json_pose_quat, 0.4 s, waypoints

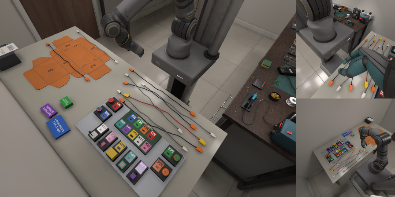R 300 -91 198, -44 -43 -79, -28 90 -33, 9, tips 13 24 104, 13 55 105, 5 37 62. Base. Camera 747 357 696, -45 -36 -82, -67 74 5
{"arm": {"position": [0.300, -0.091, 0.198], "rotation": [0.256, 0.095, -0.940, 0.203], "gripper": 0.009, "thumb": [0.013, 0.024, 0.104], "index": [0.013, 0.055, 0.105], "middle": [0.005, 0.037, 0.062]}, "base": [0.000, 0.000, 0.000]}

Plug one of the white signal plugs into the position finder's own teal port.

{"arm": {"position": [0.308, -0.043, 0.147], "rotation": [0.291, 0.332, -0.868, 0.228], "thumb": [0.013, 0.024, 0.105], "middle": [0.005, 0.037, 0.063]}}
